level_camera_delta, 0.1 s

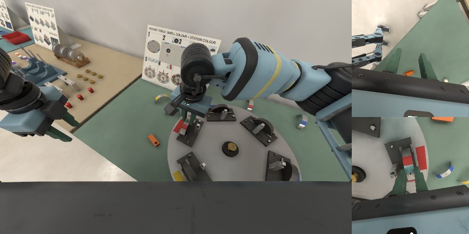R 45 351 243, 0 100 0, -87 0 49, 19. L -314 305 171, -1 100 1, -4 -1 100, 40. Base. Head 0 54. Camera 1313, 0 81 59, 100 0 0

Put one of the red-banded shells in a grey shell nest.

R500505500500500500497 B500500500
